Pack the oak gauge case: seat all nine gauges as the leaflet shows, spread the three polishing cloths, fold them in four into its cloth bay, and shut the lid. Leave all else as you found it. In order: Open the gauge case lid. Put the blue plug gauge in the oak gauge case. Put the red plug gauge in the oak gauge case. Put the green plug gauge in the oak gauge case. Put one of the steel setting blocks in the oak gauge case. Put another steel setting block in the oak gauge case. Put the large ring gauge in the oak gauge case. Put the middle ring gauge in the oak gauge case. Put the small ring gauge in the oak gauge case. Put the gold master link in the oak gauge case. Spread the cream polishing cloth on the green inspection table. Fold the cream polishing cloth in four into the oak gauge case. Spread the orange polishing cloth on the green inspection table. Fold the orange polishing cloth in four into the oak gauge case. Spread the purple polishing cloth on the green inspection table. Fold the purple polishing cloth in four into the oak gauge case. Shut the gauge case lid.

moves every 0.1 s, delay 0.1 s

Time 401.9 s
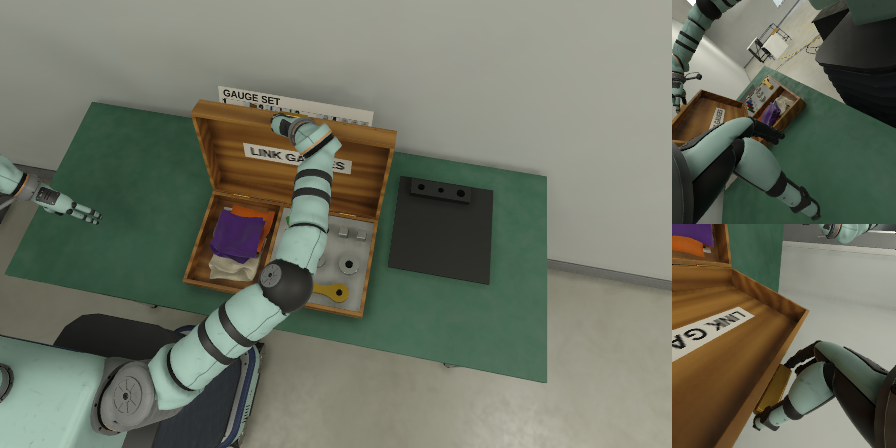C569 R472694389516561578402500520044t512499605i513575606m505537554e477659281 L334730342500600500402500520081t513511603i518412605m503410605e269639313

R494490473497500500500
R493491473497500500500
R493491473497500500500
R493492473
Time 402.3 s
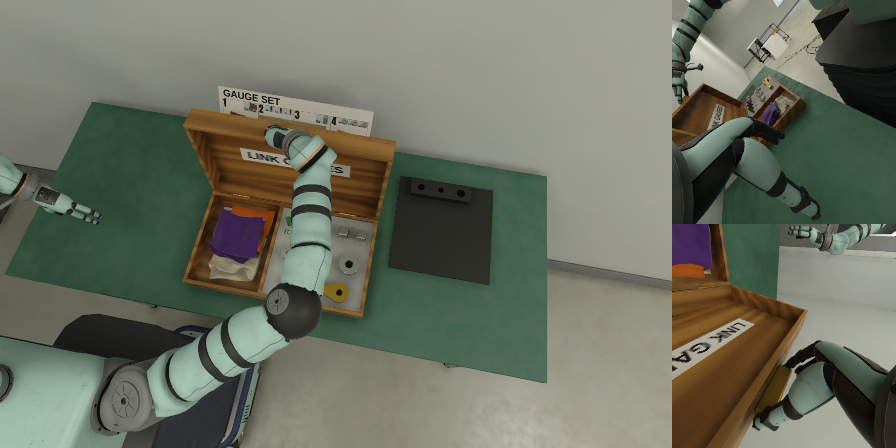C569 R470691377515563576402500520045t513499605i512575606m505537553e481654270 L334730342500600500402500520081t513511603i518412605m503410605e269639313

R493493473498500500500
R493494473497500500500
R493495473497500500500
R493496473497500500500
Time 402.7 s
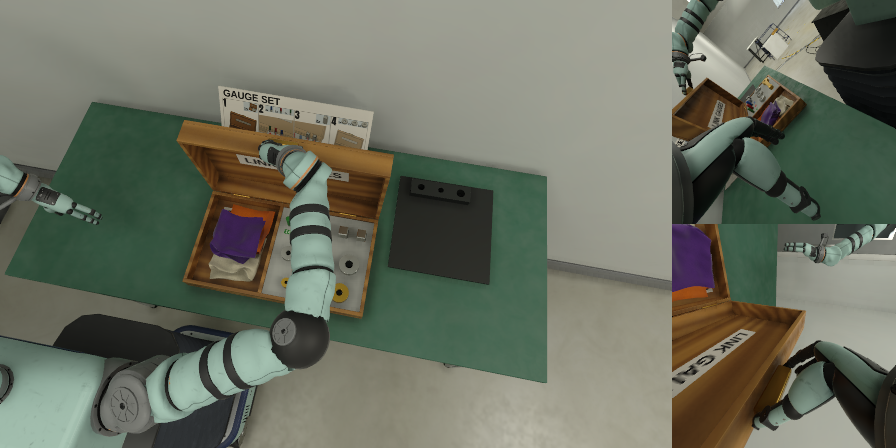C569 R467690366515565574402500520045t513499605i513575606m505537553e484652259 L334730342500600500402500520081t513511603i518412605m503410605e269639313

R493497474
R494498478498500500500e501497486
R495498484498500500500
R496497490t499535497i503464493m500501499
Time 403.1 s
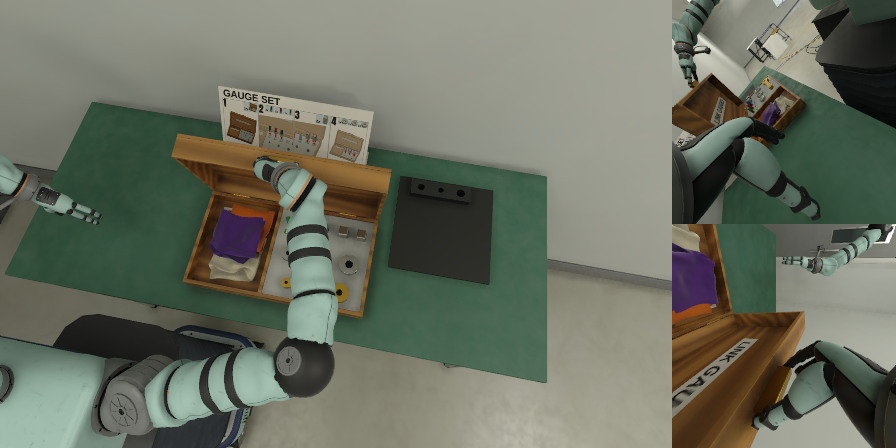C569 R466690357515567573402499520045t514499605i513575606m505537553e486651250 L334730342500600500402500520081t513511603i518412605m503410605e269639313

R497497493
hold
R498497497499500500500
hold
